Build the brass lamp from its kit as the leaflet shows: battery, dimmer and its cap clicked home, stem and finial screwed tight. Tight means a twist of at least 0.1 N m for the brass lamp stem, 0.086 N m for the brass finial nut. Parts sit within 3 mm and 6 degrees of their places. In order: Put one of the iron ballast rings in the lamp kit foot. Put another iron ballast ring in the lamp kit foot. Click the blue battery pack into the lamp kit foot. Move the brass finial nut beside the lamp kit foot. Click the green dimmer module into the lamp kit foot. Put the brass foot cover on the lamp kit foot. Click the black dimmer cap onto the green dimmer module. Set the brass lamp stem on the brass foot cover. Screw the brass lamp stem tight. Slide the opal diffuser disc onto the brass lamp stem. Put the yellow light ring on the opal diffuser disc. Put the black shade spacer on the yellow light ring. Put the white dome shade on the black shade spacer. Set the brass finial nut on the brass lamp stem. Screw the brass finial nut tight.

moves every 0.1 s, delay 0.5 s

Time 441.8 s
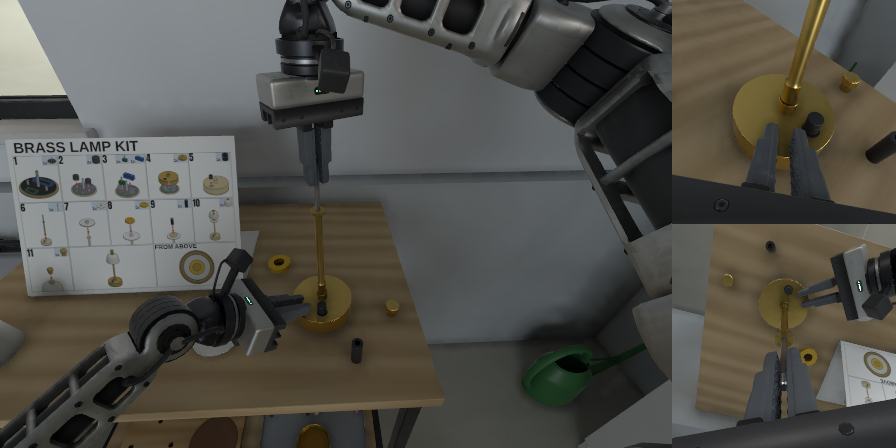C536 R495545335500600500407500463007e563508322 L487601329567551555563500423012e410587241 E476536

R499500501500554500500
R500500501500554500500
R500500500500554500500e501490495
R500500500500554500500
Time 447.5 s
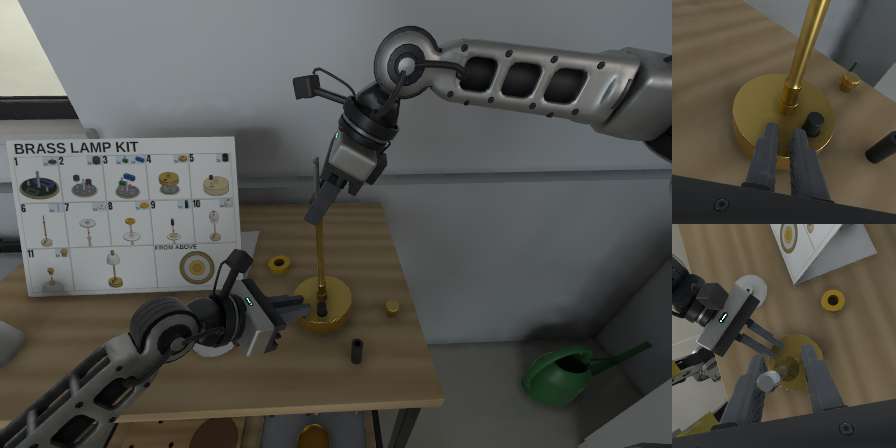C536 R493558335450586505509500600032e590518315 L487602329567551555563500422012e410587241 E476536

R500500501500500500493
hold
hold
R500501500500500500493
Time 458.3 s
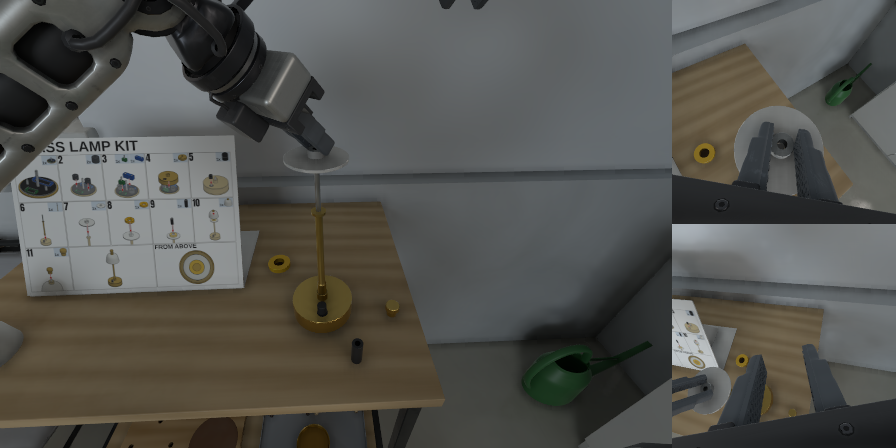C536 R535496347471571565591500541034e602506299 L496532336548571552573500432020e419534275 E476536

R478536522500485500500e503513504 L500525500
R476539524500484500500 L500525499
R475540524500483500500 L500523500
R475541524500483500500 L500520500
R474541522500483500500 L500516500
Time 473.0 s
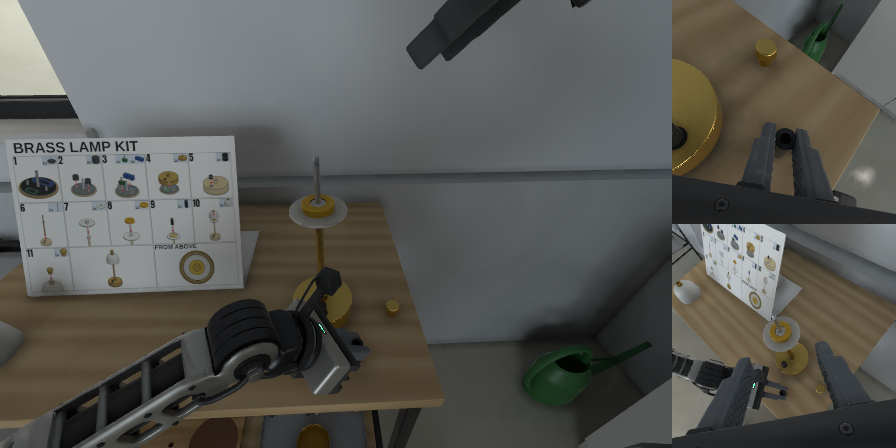C536 R522506321443571541559500581056e609513295 L511604311560571538553500415016e417581254 E476536

L499451502
L499450503
L498450504
L497450505
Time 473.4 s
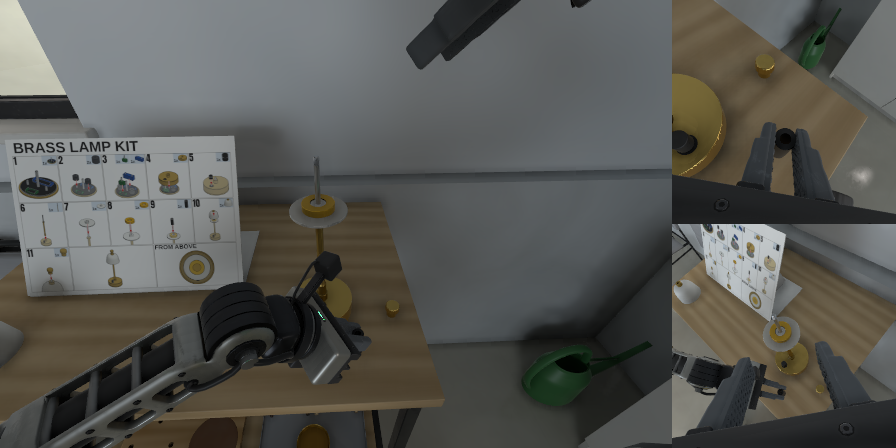C536 R522506321443571541559500581056e609513295 L511595311560571538553500415016e417578257 E476536

L496451507
L495452510
L492453514
L490456517
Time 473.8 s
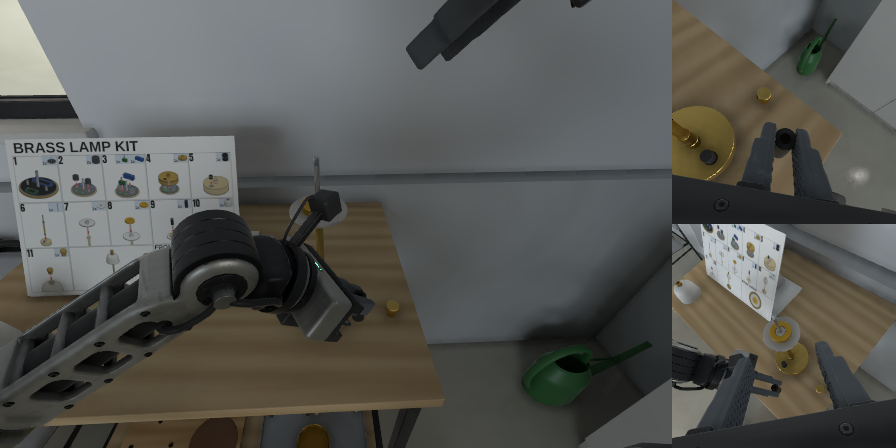C536 R522506321443571541559500581056e609513295 L510572312560571538553500415016e419565267 E476536

L489460519
L490465519
L491472517
L494484511
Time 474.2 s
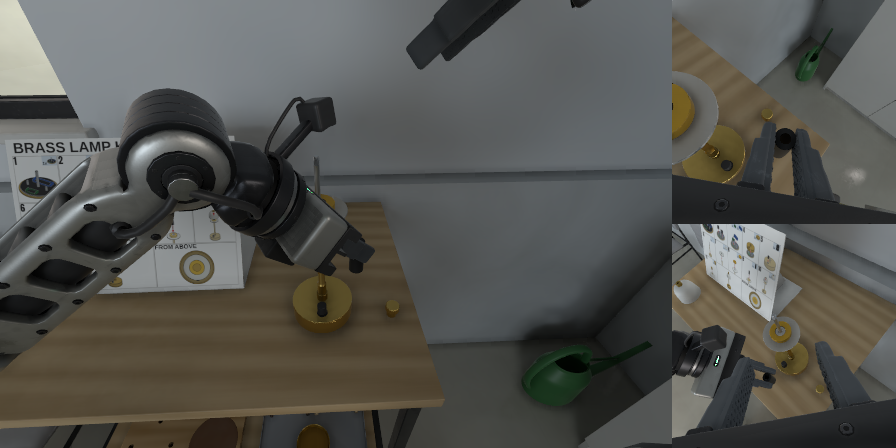C536 R522506321443571541559500581056e609513295 L508551316560571537553500415016e420552273 E476536

hold
L500499500
hold
L499499501
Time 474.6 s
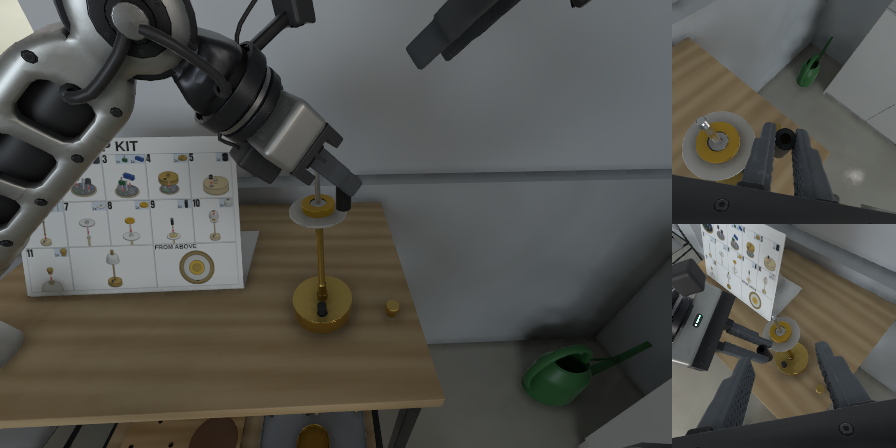C536 R522506321443571541559500581056e609513295 L504535323560571537553500415016e422541276 E476536

L496492507
L492484513
L490481517500499500500
L488483519
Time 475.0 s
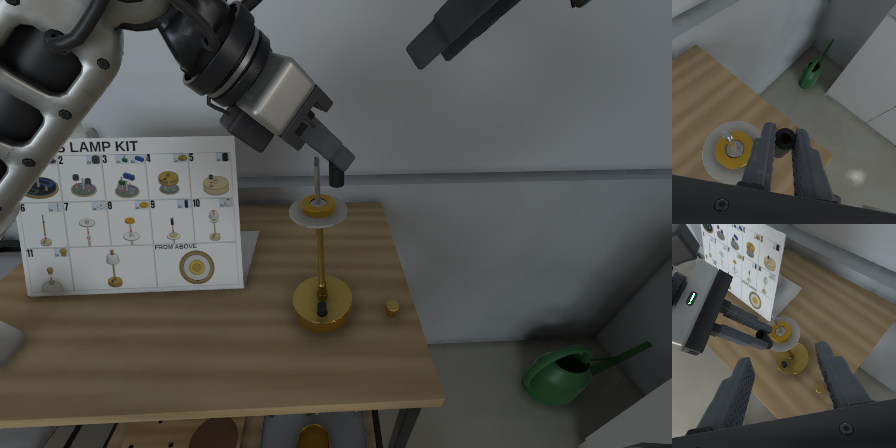C536 R522506321443571541559500581056e609513295 L503532325560571538553500415016e422539276 E476536

L489489517
L491496514
L495504509e503503502
L498509504
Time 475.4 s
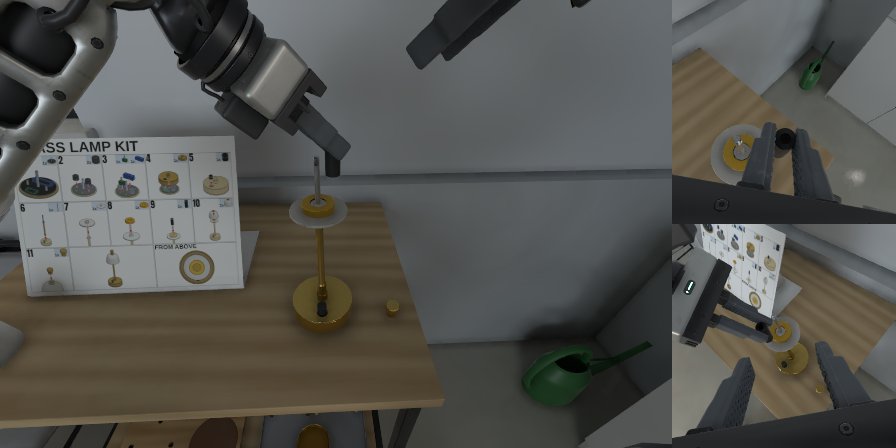C536 R522506321443571541559500581056e609513295 L501528329560571538553500415016e423535277 E476536

hold
L500502500
hold
hold
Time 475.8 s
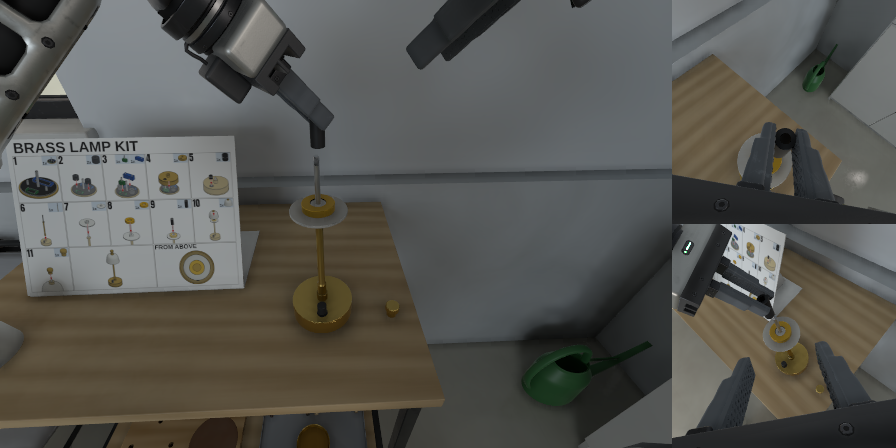C536 R522506321443571541559500581056e609513295 L496524335560571538554500416016e424533277 E476536

L500501500499500500500
L501501500
L501502500
L501503500
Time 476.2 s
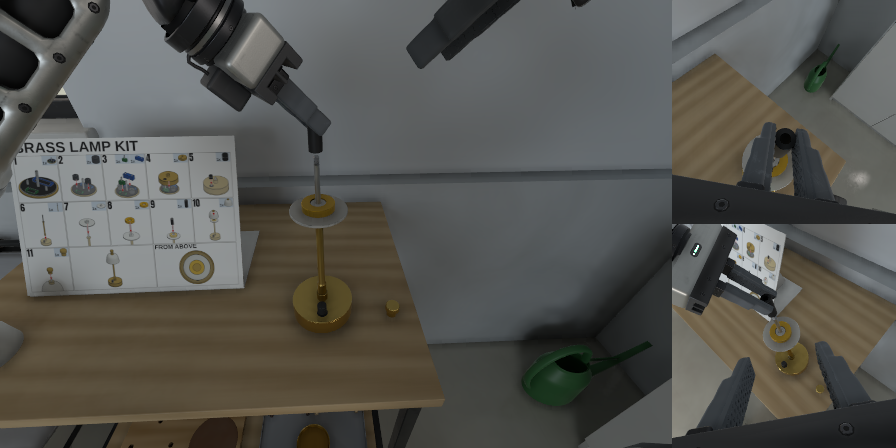C536 R522506321443571541559500581056e609513295 L496526336560571538554500416016e424534277 E476536

L500505500
L499505500
L499505500
L500505500
hold
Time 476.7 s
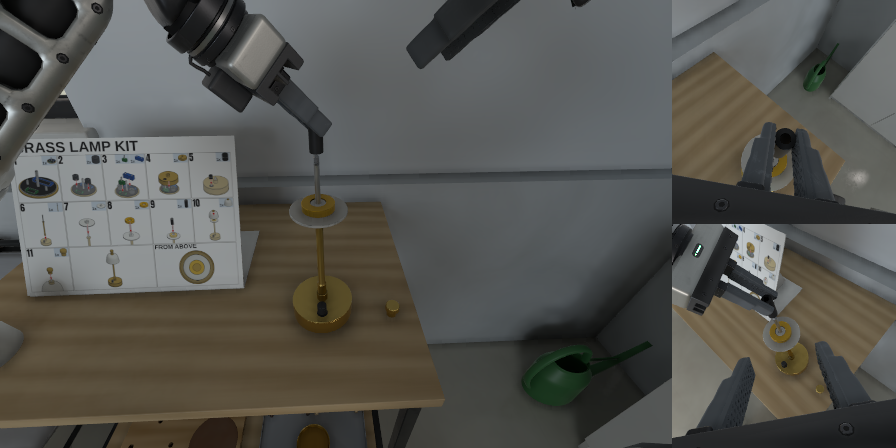C536 R522506321443571541559500581056e609513295 L496527336560571538554500416016e424535277 E476536

L500501500
hold
hold
hold
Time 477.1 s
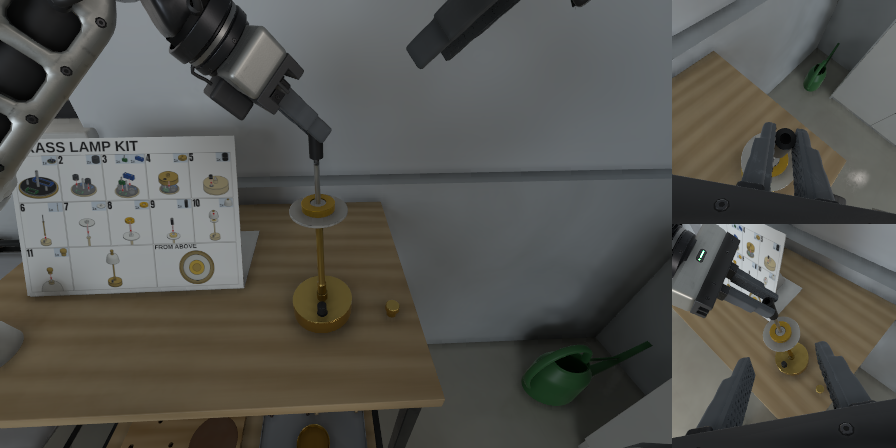C536 R522506321443571541559500581056e609513295 L496529336560571538554500416016e424536277 E476536

E509499
E532499
E564499
E592500
E603500
E593500
